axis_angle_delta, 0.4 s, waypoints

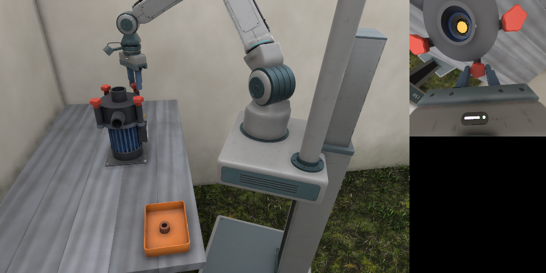R 566 -49 1026, 0 0 -100, 89 -45 0, 36. Base. Camera 32 814 1401, 24 -82 -52, -96 -29 2

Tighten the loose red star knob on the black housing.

position: 0.1 0.1 -0.2; rotation: 0.01 0.01 -1.00 57.9; gripper: 2.7
base: 0.0 0.0 0.0
